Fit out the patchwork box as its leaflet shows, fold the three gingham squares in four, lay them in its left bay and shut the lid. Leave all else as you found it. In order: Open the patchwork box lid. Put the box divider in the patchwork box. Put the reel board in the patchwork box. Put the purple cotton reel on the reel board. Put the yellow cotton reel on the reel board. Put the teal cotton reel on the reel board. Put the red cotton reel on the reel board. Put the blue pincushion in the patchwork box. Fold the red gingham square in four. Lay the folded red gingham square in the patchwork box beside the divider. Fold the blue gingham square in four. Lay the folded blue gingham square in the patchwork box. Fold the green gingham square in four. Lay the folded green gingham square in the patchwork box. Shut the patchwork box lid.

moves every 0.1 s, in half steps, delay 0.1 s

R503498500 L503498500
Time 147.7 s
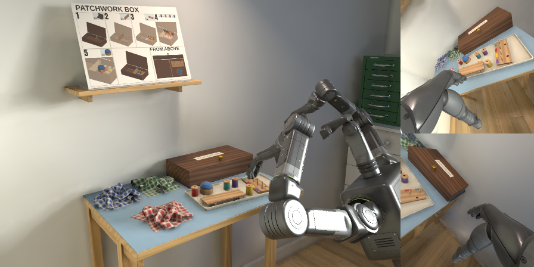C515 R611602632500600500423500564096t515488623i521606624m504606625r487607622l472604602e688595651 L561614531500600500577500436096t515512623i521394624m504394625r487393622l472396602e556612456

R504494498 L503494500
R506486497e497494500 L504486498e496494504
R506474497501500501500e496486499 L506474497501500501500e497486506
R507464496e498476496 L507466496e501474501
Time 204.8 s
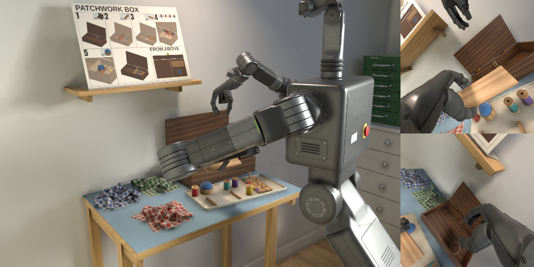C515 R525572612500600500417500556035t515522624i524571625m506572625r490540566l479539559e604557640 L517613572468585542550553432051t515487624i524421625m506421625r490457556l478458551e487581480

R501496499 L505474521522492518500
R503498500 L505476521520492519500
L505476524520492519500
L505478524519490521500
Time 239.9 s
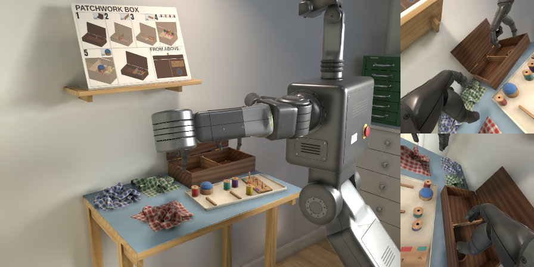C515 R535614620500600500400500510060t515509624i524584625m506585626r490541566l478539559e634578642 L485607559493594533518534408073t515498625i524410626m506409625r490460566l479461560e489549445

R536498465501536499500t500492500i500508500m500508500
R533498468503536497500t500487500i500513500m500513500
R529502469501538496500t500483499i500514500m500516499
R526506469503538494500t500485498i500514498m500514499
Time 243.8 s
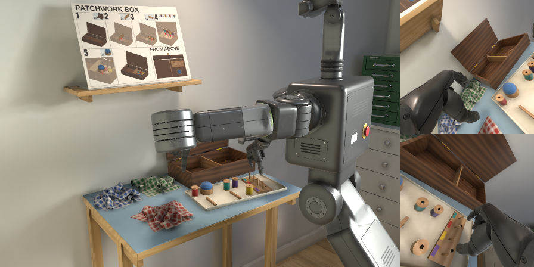C515 R559629595513599505466500594042t515507624i515585625m506543575r490541566l478539559e597565636 L485607559493594534518534408073t515498625i524410626m506409625r490460566l479461560e489549445

R503506500t501516499i501483499m500500497r500500498l501500499e493488499
R503506500t500501500i500497500m500500499r500499500l501500500e493490499
R501506501i500503500m500500501r500500501e493488499
R501506501l500500501e491486497
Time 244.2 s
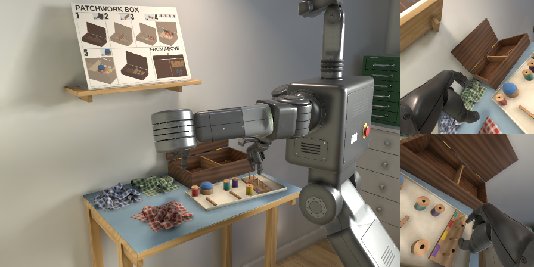C515 R559631595513599505466500594024t515519624i515573625m506543573r490540565l479539559e596562636 L485607559493594534518534408073t515498625i524410626m506409625r490460566l479461560e489549445

R503506500e491488497
R503506500e491486497
R503506500e491486497
R501504501e491484497
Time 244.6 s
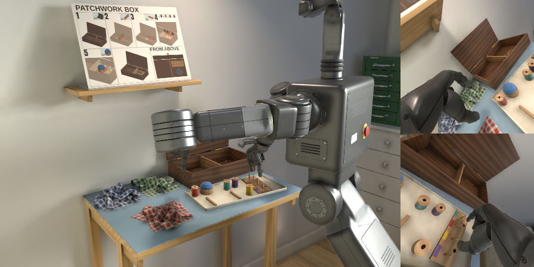C515 R559632595513599505466500594035t515512625i515581625m506543574r490540566l479539560e594560635 L485607559493594533518534408073t515498625i524410626m506409625r490460566l479461560e489549445

R501502501e491484497
Re494492497
hold
hold
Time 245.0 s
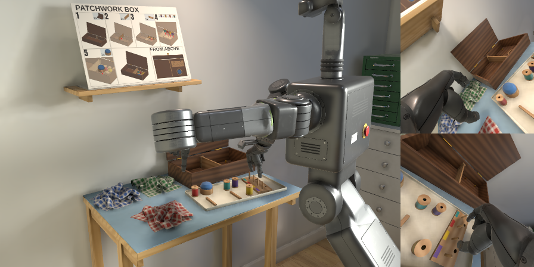C515 R559633595513599505466500594035t515512625i515581625m506543574r490540566l479539560e592557634 L485607559493594534518534408073t515498625i524410626m506409625r490460566l479461560e489549445

hold
R503502500
R503506500
R503510500499500501500
R503512500
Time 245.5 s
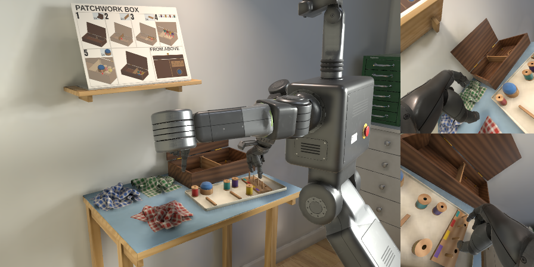C515 R559634595513599505466500594035t515512625i515581625m506543574r490540566l479539560e592558634 L485607559493594534518534408073t515498625i524410626m506409625r490460566l479461560e489549445

R503514500
R501514501
R501514501
R503514500
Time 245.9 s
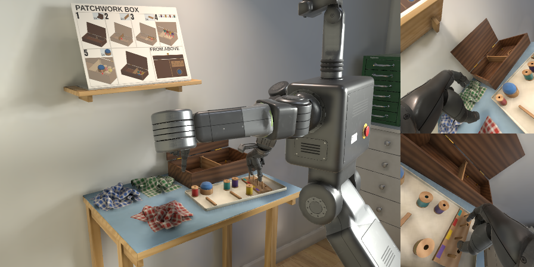C515 R559637595513599505466500594035t515512625i515581625m506543574r490540566l479539560e592560634 L485607559493594534518534408073t515498625i524410626m506409625r490460566l479461560e489549445

R503512500
R503508500
hold
hold
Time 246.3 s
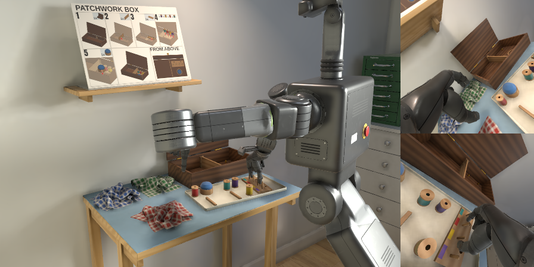C515 R559640595513599505466500594035t515512625i515581625m506543574r490540566l479539560e592561634 L485607559493594534518534408073t515498625i524410626m506409625r490460566l479461560e489549445

hold
R501498501
Rt500504500i500497500
Rt500506500i500495500
R501498501t500506500
Rt500505500i500495500
Rt500504500i500496500
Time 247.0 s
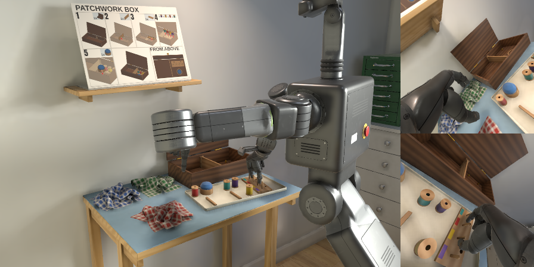C515 R559640595513599505466500594028t515517625i515577625m506543574r490540566l479539560e592562634 L485607559493594534518534408073t515498625i524410626m506409625r490460566l479461560e489549445

Rt500499500i500496500
Rt500503499m500500499r500500499
Rt501508498i501493499m500500497r500500497l500500498
Rt501511498i501492499l501500497
Rm500500497r500500497
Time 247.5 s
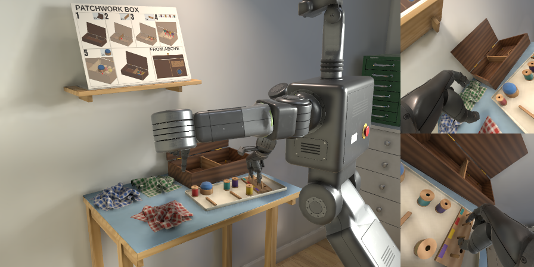C515 R559640595513599505466500594025t515519624i515574625m506543573r490540565l479539559e592561634 L485607559493594534518534408073t515498625i524410626m506409625r490460566l479461560e489549445

Rt500510499i501490499m500500497r500500497l501501497
Rm500500497
Ri501490498m500500497r500500497l500500498
Rt501507499i501493499m500500497r500500497l500500498
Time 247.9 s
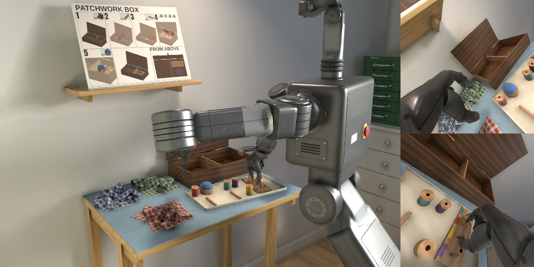C515 R559640595513599505466500594024t515520624i515574626m506543569r490540561l479540555e592561634 L485607559493594534518534408073t515498625i524410626m506409625r490460566l479461560e489549445

Rt500504499i500496499m500500497l500500498
R503494500m500501498r499501499l500501499
R501492501m500501500e497490500
R501490501t501506499m500500501l500500501
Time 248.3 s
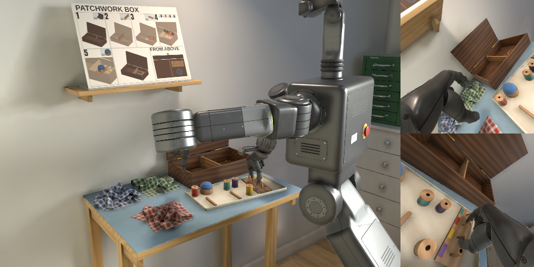C515 R559640595513599505466500594025t515519624i515574625m506544566r490540559l479540553e592561634 L485607559493594534518534408073t515498625i524410626m506409625r490460566l479461560e489549445

R503488500t500507499i501494499
R503486500i501493499r500501500l501500500
R503488500t500508499i501492499m500501498r500501499l500501499
R501488501t500509499i501491499r500501498l500501498
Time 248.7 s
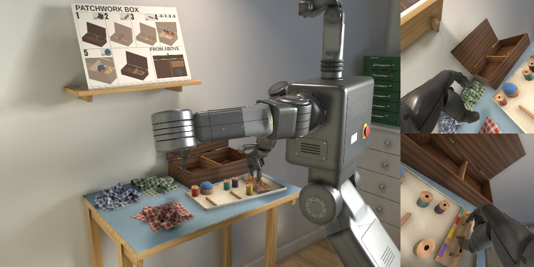C515 R559637595513599505466500594025t515519624i515574625m506544567r490541559l478540554e592559634 L485607559493594533518534408073t515498625i524410626m506409625r490460566l479461560e489549445

R501488501t500510499i501490499m500501497
R501488501r500501498l500500498
R503492500i501490498
R503494500t501510498m500500499
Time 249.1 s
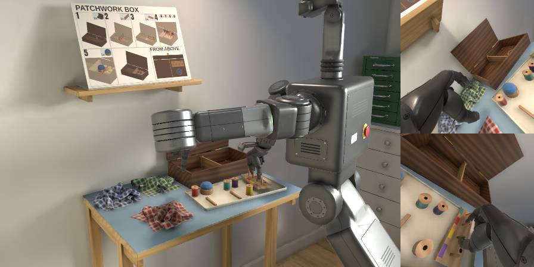C515 R559635595513599505466500594025t515520624i515574626m506545564r490542557l478541552e592558634 L485607559493594534518534408073t515498625i524410626m506409625r490460566l479461560e489549445

hold
hold
hold
R503496500
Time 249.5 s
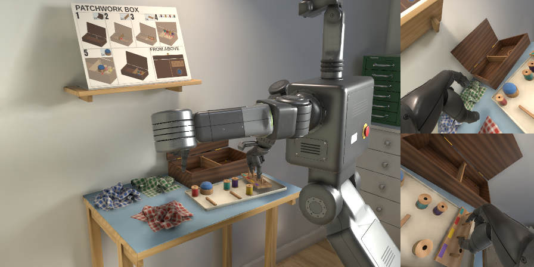C515 R559635595513599505466500594025t515520624i515573625m506545563r490543556l478541551e592558634 L485607559493594534518534408073t515498625i524410626m506409625r490460566l479461560e489549445

R501492501
R501486501500498500500
R501480501500496500500
R500472503500494500500
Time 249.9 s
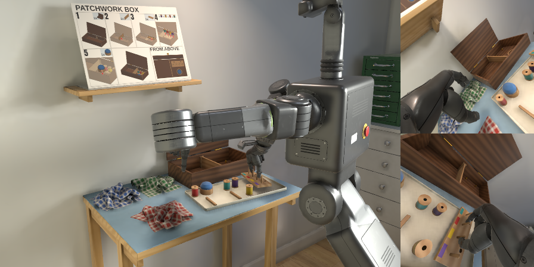C515 R559634595513599505466500594025t515520624i515573625m506545563r490543556l478541551e593557635 L485607559493594534518534408073t515498625i524410626m506409625r490460566l479461560e489549445

R499464504500492500500
R499460504500490500500e510464510
R500458506500488500500e512460508
R499462507500488500500
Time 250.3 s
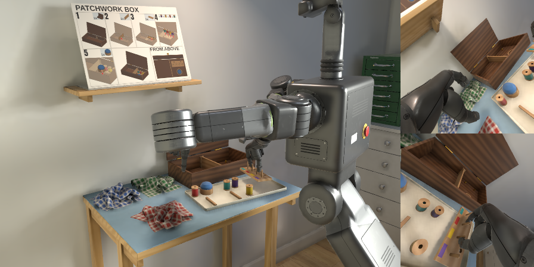C515 R558627595513599505461500592025t515520624i515573625m506545563r490543556l478541551e594552636 L485607559493594534518534408073t515498625i524410626m506409625r490460566l479461560e489549445

R497470509500486500500
R495478511500482500500
R492484514499476501500
R491490519499474501500
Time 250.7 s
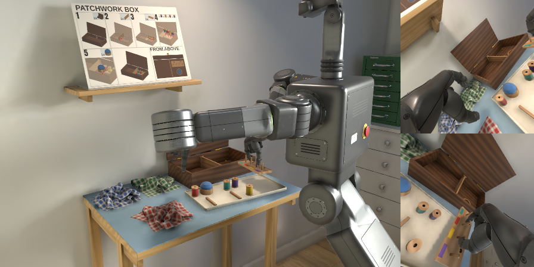C515 R557621597512599507451500587025t515520624i515573625m506545563r490543556l478541551e598546638 L485607559493594534518534408073t515498625i524410626m506409625r490460566l479461560e489549445

R491490522500474500500
R490490526500476500500
R488490527500476500500
R488492530500474500500e543480513
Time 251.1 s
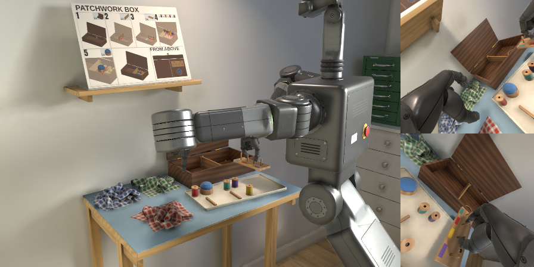C515 R555619601511599508437500578025t515520624i515573625m506545563r490543556l478541551e605542641 L485607559493594534518534408073t515498625i524410626m506409625r490460566l479461560e489549445

R488494530500474500500e544482511
R488492533499476501500e546486510
R488492533499476501500
R486494536500474500500
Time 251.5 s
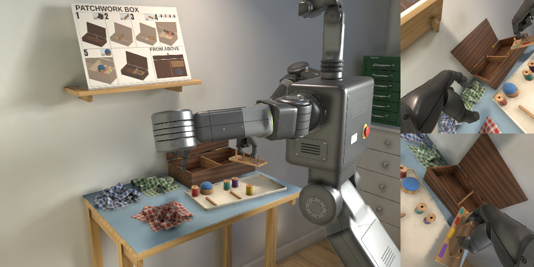C515 R551618608509599510422501563025t515520624i515573625m506545563r490543556l478541551e614539643 L485607559493594533518534408073t515498625i524410626m506409625r490460566l479461560e489549445

R484496534500474500500
R486496533500476503500
R487496534500476503500
R487496534500476500500
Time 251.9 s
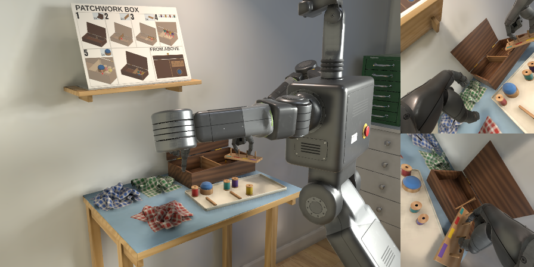C515 R548617615508599512413501549025t515520624i515573625m506545563r490543556l478541551e623538645 L485607559493594533518534408073t515498625i524410626m506409625r490460566l479461560e489549445

R486496533500476500500
R487496532500474500500e524488501
R487496532500474500500
R487496529499476501500e518504501
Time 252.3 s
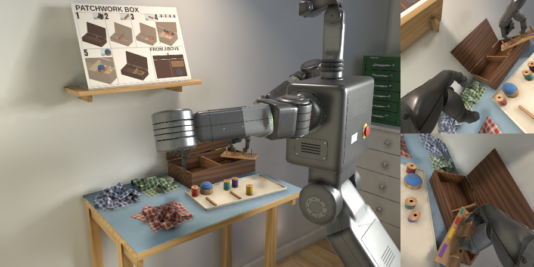C515 R544617623505599513405501530025t515520624i515573625m506545563r490543556l478541551e629536645 L485607559493594533518534408073t515498625i524410626m506409625r490460566l479461560e489549445

R488500527499476501500e521512504
R488500527500474500500e513504501
R487500529500474500500e506498500
R487500529500474500500e507506501
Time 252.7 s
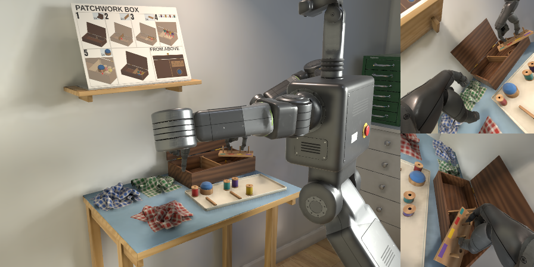C515 R541617629502599513401501513025t515520624i515573625m506545563r490543556l478541551e632537646 L485607559493594534518534408073t515498625i524410626m506409625r490460566l479461560e489549445

R487498529501474501500e504508501
R490502529501476501500e497504500
R488500530501476501500e494506500
R487500529500474500500e496516502
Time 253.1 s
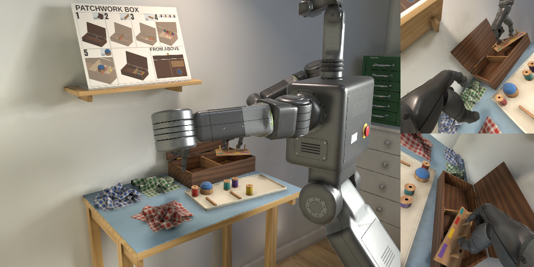C515 R538617635500599514400501494025t515520624i515573625m506545563r490543556l478541551e633538646 L485607559493594533518534408073t515498625i524410626m506409625r490460566l479461560e489549445

R487502529500474500500
R487502529499474501500
R487502529500474503500
R488504527501474501500
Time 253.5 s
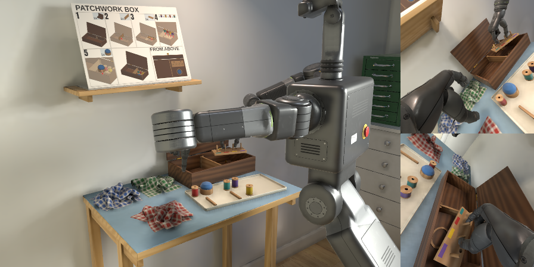C515 R535618642497599513403500476025t515520624i515573625m506545563r490543556l478541551e631541646 L485607559493594533518534408073t515498625i524410626m506409625r490460566l479461560e489549445

R488504527500474500500
R488502527500476500500
R490502526501476501500
R491504522501480501500
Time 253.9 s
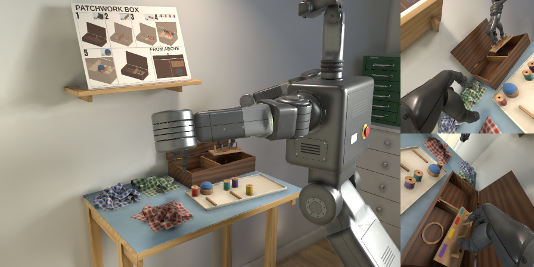C515 R532619648495599512409500459025t515520624i515573625m506545563r490543556l478541551e628548646 L485607559493594533518534408073t515498625i524410626m506409625r490460566l479461560e489549445

R492504520500482500500
R492502517500484500500
R495502514501486501500
R496502510501490501500
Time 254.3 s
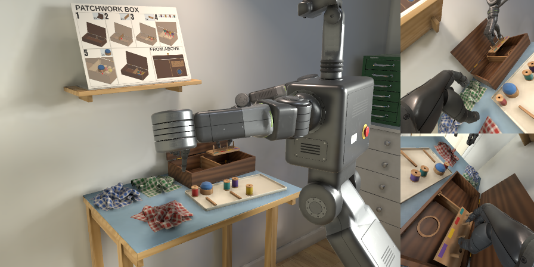C515 R529621652493599511415500447025t515520624i515573625m506545563r490543556l478541551e624552646 L485607559493594533518534408073t515498625i524410626m506409625r490460566l479461560e489549445

R497500509500494500500
R499498504500496500500
R500498503500496500500
hold
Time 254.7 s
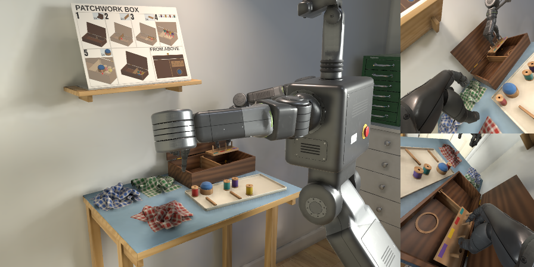C515 R528621654492599511419500442025t515520624i515573625m506545563r490543556l478541551e622554646 L485607559493594533518534408073t515498625i524410626m506409625r490460566l479461560e489549445

hold
hold
R501500499
R500504500
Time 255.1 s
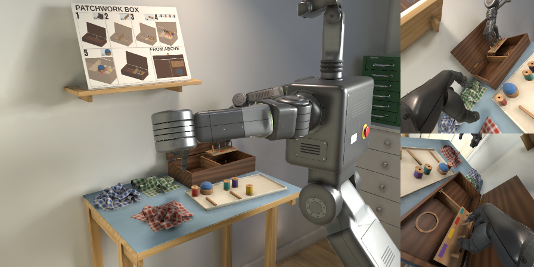C515 R528621655492599511419500441025t515520624i515573625m506545563r490543556l478541551e622555646 L485607559493594533518534408073t515498625i524410626m506409625r490460566l479461560e489549445

R501512501501500501500
R501516501503500503500e501502499
R501520501503500503500
R501520499503500503500
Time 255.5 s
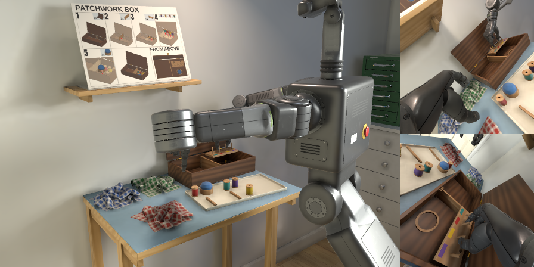C515 R528624655491599512419500441025t515520624i515573625m506545563r490543556l478541551e621555645 L485607559493594533518534408073t515498625i524410626m506409625r490460566l479461560e489549445

R503522500
R503520500
R503520500
R503520500
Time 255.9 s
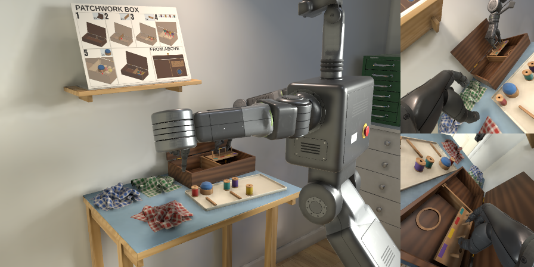C515 R528629655490599513419499441025t515520624i515573625m506545563r490543556l478541551e621558645 L485607559493594533518534408073t515498625i524410626m506409625r490460566l479461560e489549445

R501520501
R501518499
R503514497
R503508500
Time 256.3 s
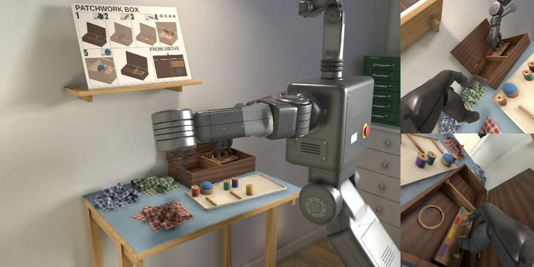C515 R528633655490599513419499441025t515520624i515573625m506545563r490543556l478541551e621561645 L485607559493594533518534408073t515498625i524410626m506409625r490460566l479461560e489549445

hold
hold
hold
R501498499
